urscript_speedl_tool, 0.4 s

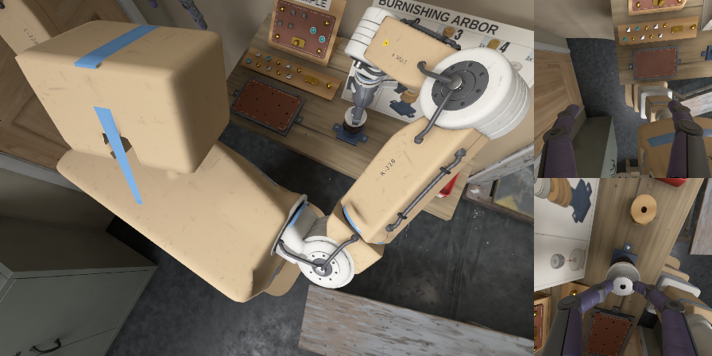R 143 707 381, 0 100 0, -25 0 -97, 25, tips 0 -21 146, 0 21 146. L -278 489 545, 0 100 0, 85 0 -53, 126, tips 0 75 146, 0 -74 147. Base. Camera 848, -13 95 28, 99 14 0

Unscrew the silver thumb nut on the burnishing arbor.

speedl(in_tool([0.002, 0.002, 0.000, 0.00, 0.00, -2.06]), a=5) # right
rq_move(234) # right
set_thumb([0.000, 0.000, 0.000]) # right
set_index([0.000, 0.000, 0.000]) # right
speedl(in_tool([0.000, 0.000, 0.000, 0.00, 0.00, 0.00]), a=5) # left
rq_move(0) # left
set_thumb([0.000, 0.000, 0.000]) # left
set_index([0.000, 0.000, 0.000]) # left
set_base([0.000, 0.000, 0.000])
